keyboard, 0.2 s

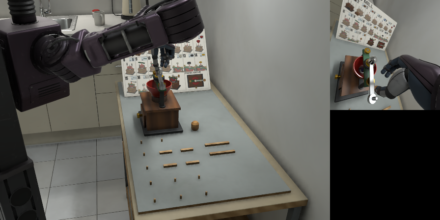R -17 379 1050, 0 100 -1, 50 1 87, 30, tips 13 18 104, 20 61 105, 5 61 105, -8 34 56, -18 33 50. Base. Camera 656, 0 46 89, 100 0 0

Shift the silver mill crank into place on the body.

> d1 r1 s16 q13
